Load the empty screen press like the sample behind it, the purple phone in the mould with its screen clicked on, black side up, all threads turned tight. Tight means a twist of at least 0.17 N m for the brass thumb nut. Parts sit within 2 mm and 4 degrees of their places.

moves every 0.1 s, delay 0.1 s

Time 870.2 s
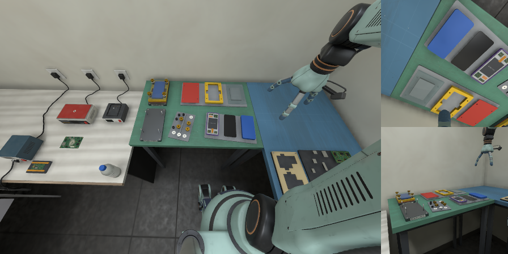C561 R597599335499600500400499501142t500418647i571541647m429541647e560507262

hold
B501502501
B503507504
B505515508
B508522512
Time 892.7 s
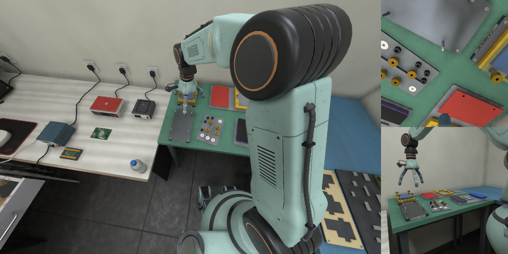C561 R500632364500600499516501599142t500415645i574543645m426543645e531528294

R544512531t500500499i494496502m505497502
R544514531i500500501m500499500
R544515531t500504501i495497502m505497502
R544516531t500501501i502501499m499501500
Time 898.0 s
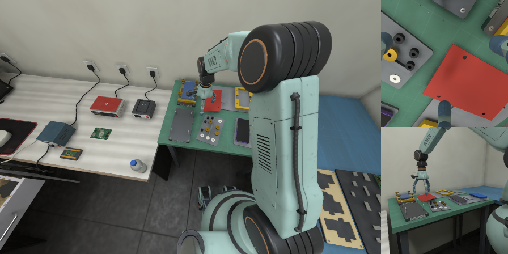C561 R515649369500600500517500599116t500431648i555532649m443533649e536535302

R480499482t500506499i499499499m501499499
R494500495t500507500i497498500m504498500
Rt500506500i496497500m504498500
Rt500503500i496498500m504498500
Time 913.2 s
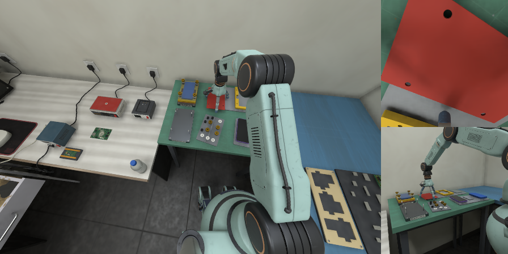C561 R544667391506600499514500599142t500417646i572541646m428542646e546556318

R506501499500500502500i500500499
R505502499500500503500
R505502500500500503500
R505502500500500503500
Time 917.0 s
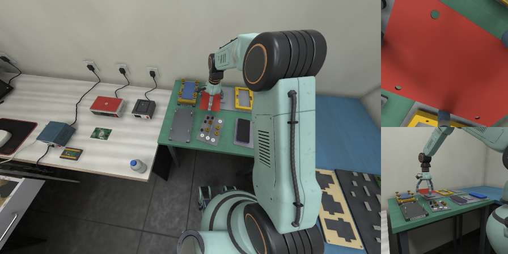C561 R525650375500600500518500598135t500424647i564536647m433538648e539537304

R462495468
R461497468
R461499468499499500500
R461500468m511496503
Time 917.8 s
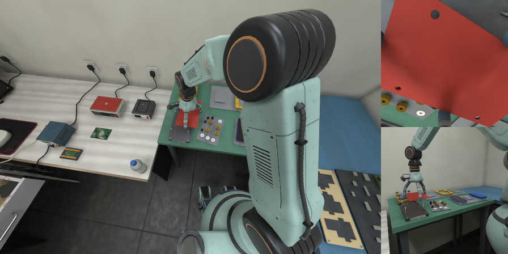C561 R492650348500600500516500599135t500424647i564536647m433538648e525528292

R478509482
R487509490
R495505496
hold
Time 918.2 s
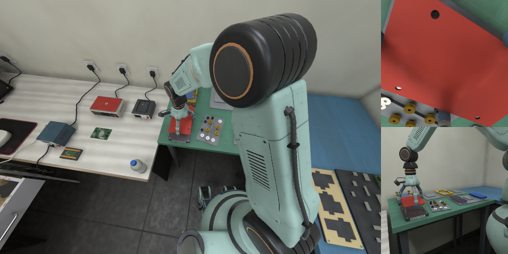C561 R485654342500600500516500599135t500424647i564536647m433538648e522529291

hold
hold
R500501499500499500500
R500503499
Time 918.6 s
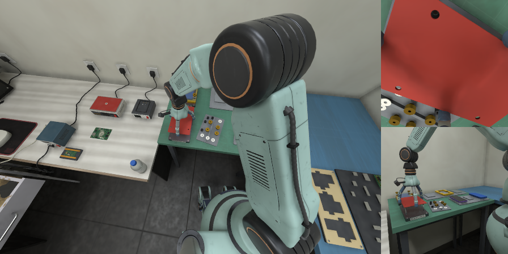C561 R485654342499600500516500599135t500424647i564536647m433538648e522529291

R500504499501499500500
R500504500
R500504500
R500504500
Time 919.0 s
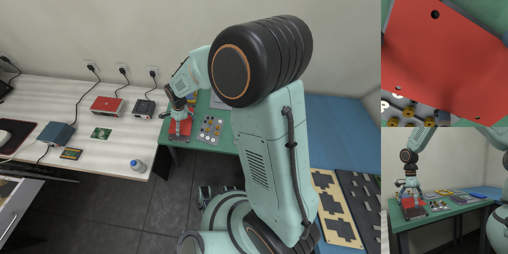C561 R485655342500600500515500599135t500424647i564536647m433538648e521530291

R500504500
R500504500
hold
hold
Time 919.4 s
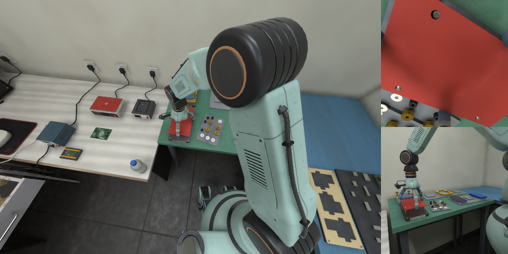C561 R485657342500600500515500599135t500424647i564536647m433538648e521531292

hold
R500501500
R500502500
R500504500
R500504500
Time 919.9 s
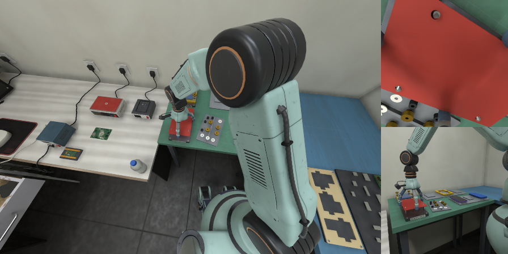C561 R485658342500600500515500599135t500424647i564536647m433538648e521531293

R500503500
hold
Ri488496503m511496503
hold
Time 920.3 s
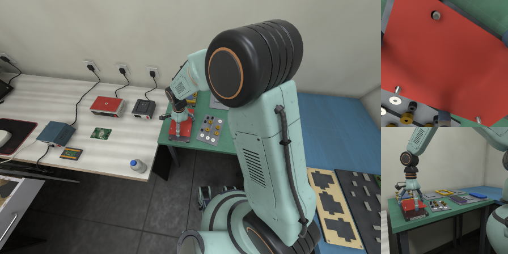C561 R485659342499600501515500599135t500424647i564536647m433538648e520532293

hold
R500498500
R500496501
R500496501
R500496500500500499500
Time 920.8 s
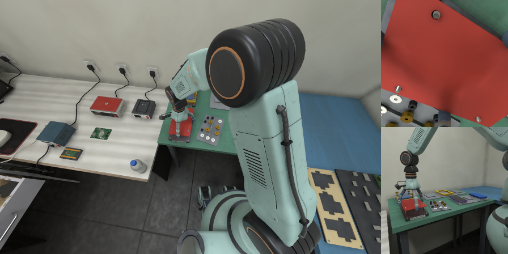C561 R485658342499600500515500599135t500425648i564537647m433539647e521531293

hold
R499499500
R499501500
R500503500
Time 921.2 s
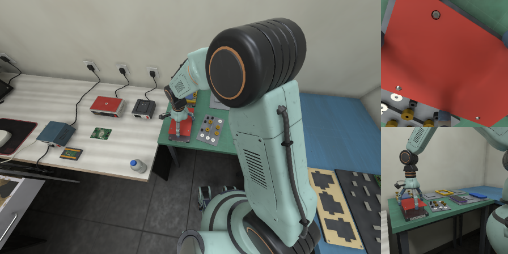C561 R485657342500600500515500599135t500425648i564537647m433539647e520531292

R500505500
R500505500
hold
hold
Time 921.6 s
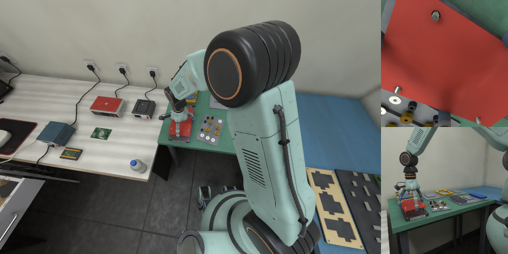C561 R485659342500600500515500599135t500425648i564537647m433539647e520532293

hold
R500503500
R500506500
R501508500
R501509500
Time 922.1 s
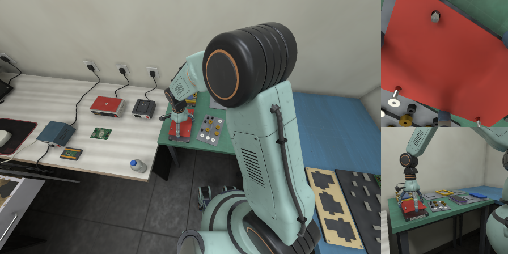C561 R485661342500600500515500599135t500425648i564537647m433539647e520533294

R500509500
R500508501
R500506500
R500503500
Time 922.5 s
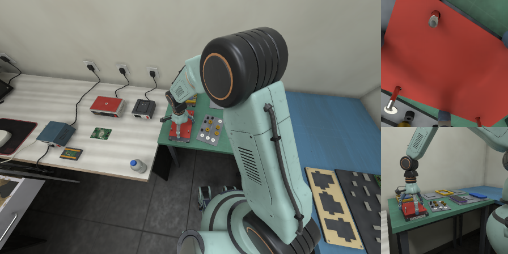C561 R485665342500600500515500599135t500425648i564537647m433539647e519535296

R500501500
hold
Ri488496502m512496503
hold
Rt500504501i491497502m509497502
Rt500501500i497499501m503499501
Rt500499500i501501500m499500500
Rt500497500i503502500m497501500
Rt500495500i504502500m496502498
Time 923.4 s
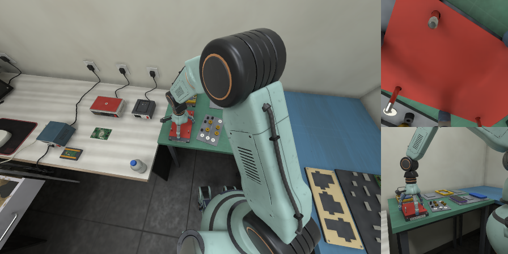C561 R485665342500600500515500599137t500424647i565537647m432539647e518535296

Rt500493499i506504499m495503498
Rt500493498m499501499
Rt500495498m500501500
Rt500499499
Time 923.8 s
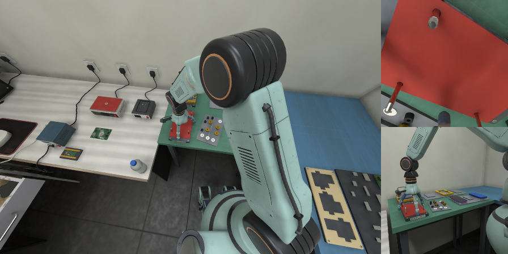C561 R485665342500600500515500599142t500416646i572541646m428541646e518535296

Rt500501500
hold
hold
R500492500
R500482500t500507501i494497501m504497501
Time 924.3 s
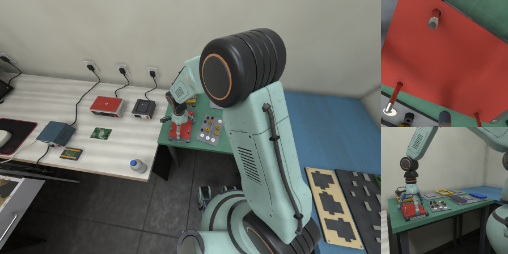C561 R485665342500600500515500599142t500416646i572542646m428542646e518535296

R500473500t500514501i489494501m509494501
R502469500i489494500m511493500
R510473498500501500500t500510500i491494500m510494500
R521481496t500506500i491495500m509495500
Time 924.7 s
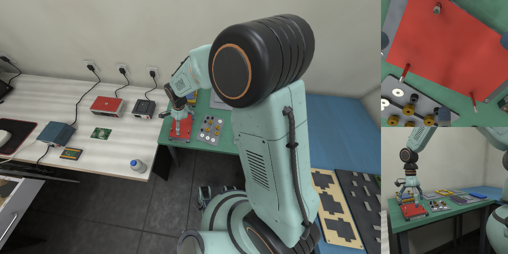C561 R486653342500600501515499599126t500429647i561536647m438535647e521529291

R536487495499502500500t500505500i490494500m510494500
R548491493499503500500t500505500m509495500
R555495492t500506500i497498500m504498500
R555498491500502499500t500507500i498499500m503499500
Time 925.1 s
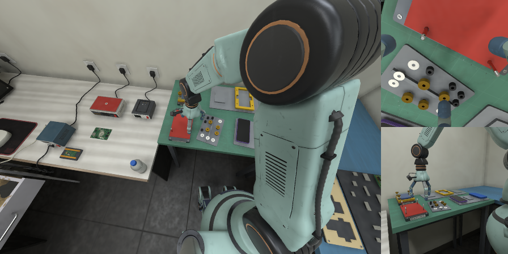C561 R506647339499600500518500598104t500437647i551529647m449529647e533521285

R556500491500503499500t500499500i496498500m504498500
R555501491500503499500t500503501i488493500m512493500
R556502492500503500500t500503500i499499500m500499500
R555504492499502500500t500508500i494496500m506497500
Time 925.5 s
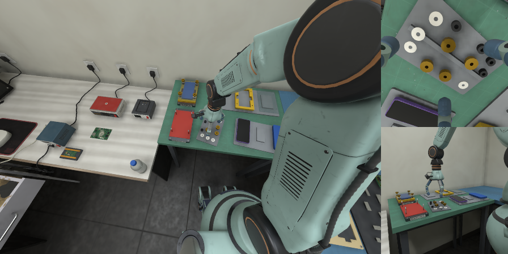C561 R527647335499600501522500598093t500440647i545526647m455526647e541517282

R555505492499502499500t500502499i505503500m494503500
R555506492500502499500
R556507491500502499500
R553508492500502499500
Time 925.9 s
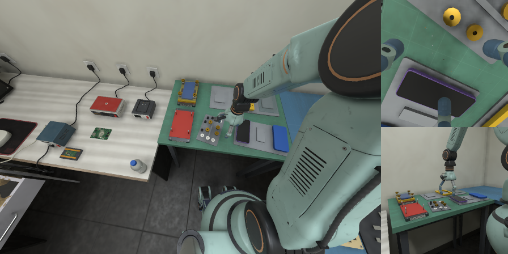C561 R552650332499600500525500597095t500444647i548527647m452528647e550516280

R548511493
R542512494499501499500
R529511496
R517510498
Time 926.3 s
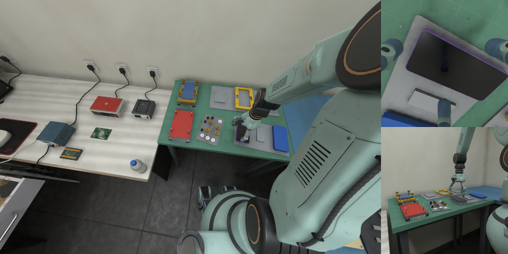C561 R571654329499600500527501596097t500443647i549528647m451528647e559517282

R506506499
R502502500
R500500500
hold
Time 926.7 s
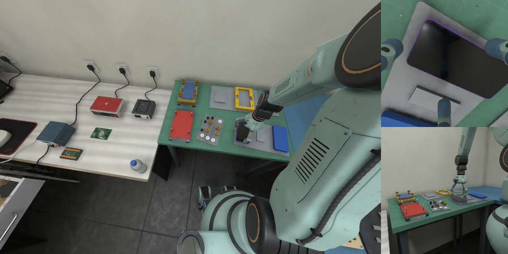C561 R574656328500600499527501596097t500443647i549528647m451528647e561519284

R500501500
R501507500
R501514500
R501518500
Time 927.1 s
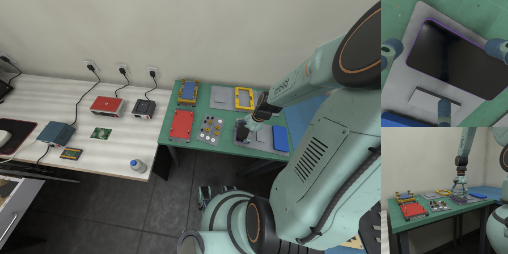C561 R575658328500600500527500596097t500443647i549528647m451528647e561520285

R501517500
R500514499
R500511500
R500507500
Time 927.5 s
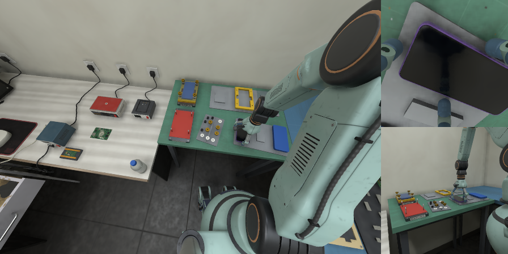C561 R575666328500600499527501596097t500443647i549528647m451528647e563524291

hold
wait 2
Rt500506500i497498500m504498500
hold
Ri497498500
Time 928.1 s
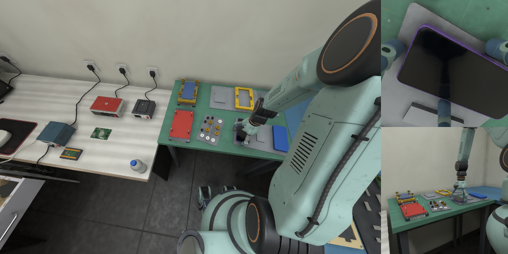C561 R575666328500600499527501596094t500446647i548528647m452527647e563525292

Rt500503500i496498500m504498500
Rt500504500m504498500
Rt500504500i496498500m504498500
Rt500499500i501500500m504498500
Rt500502500i496498500
Rt500506499i491495499m508495499
Rt500509499i488494498m510494498
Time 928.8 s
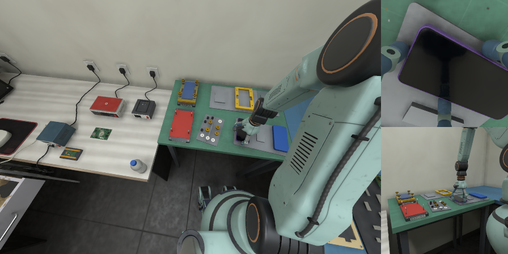C561 R575666328500600499527501596085t500450647i545526647m457525647e563525292

hold
Ri490495499m510495499
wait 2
R499493500
R496486500500499500500
R484482502
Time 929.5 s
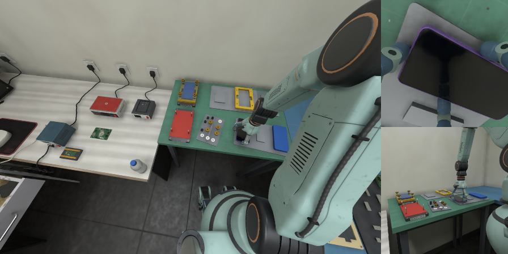C561 R574665328500600499527501596083t500451646i544525647m457524647e562523290

R471480503500499500500
R459482505501498500500
R452485506501498500500
R448487507500498500500
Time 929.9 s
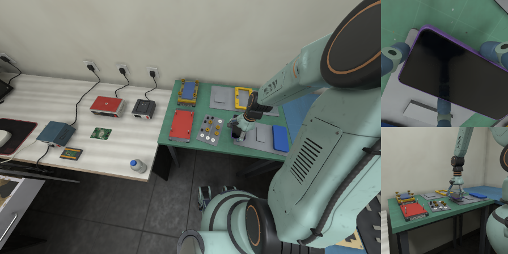C561 R560657330500600500525500597083t500451646i544525647m457524647e554519285

R447489507500498501500
R447491507500497501500
R447492506
R447493506500498501500
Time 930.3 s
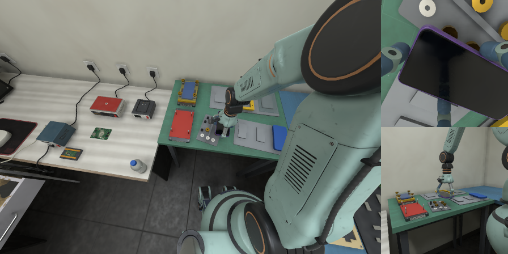C561 R537652333500600500521500598083t500451646i544525647m457524647e544518283

R447494507500498501500
R447495507500498501500
R447496507500498501500
R447498506500498501500
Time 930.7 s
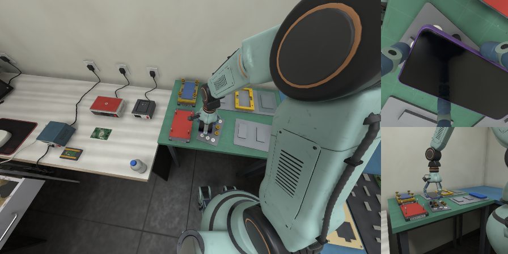C561 R517650335500600499519501598083t500451646i544525647m457524647e537520284

R448499506i491494499m511496499
R451501506501499500500
R457504506501499500500
R470506504500499501500
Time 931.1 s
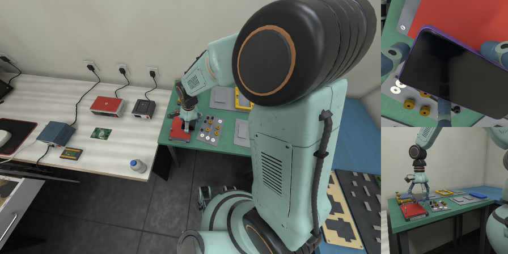C561 R492650338501600499516500599083t500451646i544525647m458525647e525526288

R483507502
R493504501i489496499m509495499
R498501500
hold
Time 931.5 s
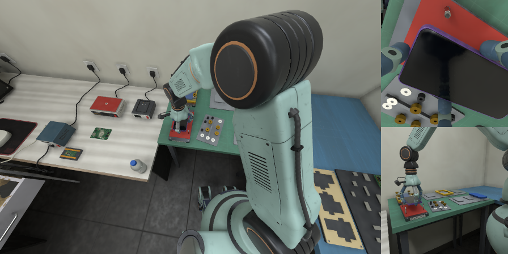C561 R485653339500600499516501599083t500451646i544525647m458525647e522528290

hold
R500506500
R500513499501501500500
R500516499
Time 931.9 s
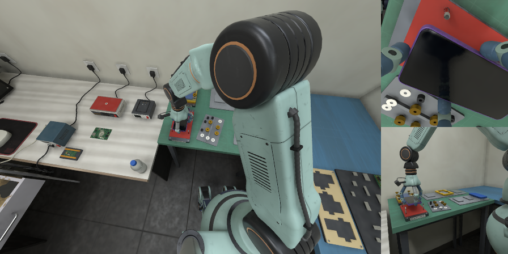C561 R485655339500600499516501599083t500451646i544525647m457524647e521529291

R500516500
R500515500
R500512500
R500509500
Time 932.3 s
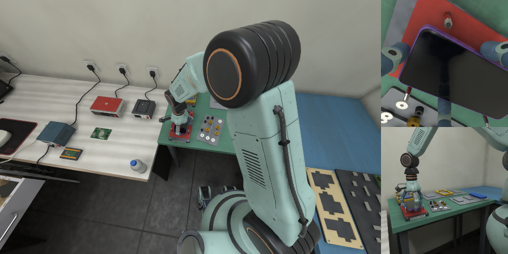C561 R485661339500600500517500599083t500451646i544525647m457524647e520532293

R500506500
hold
R500500500
hold
hold
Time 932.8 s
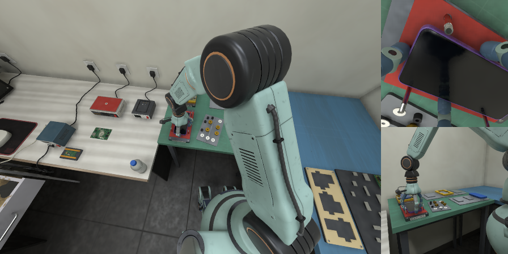C561 R485664339500600500517500599083t500451646i544525647m457524647e519534294

hold
R500500500500499500500
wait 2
R500501500t500505499i492496499m508497499
Rt500502500i497499500m503499500
Rt500499500i501501500m499501500
Rt500497500i503502500m497502500
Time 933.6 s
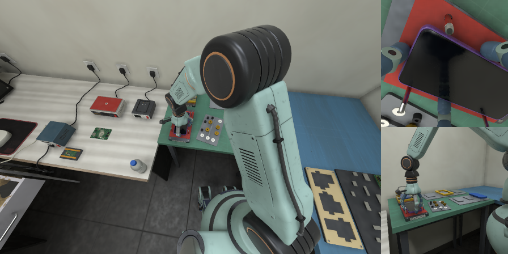C561 R485664339500600500516500599084t500451646i544526646m457525647e519534294

Rt500496500i504502500m496502500
Rt500496500
hold
Ri502501500m498501500
Ri502501500m498501500
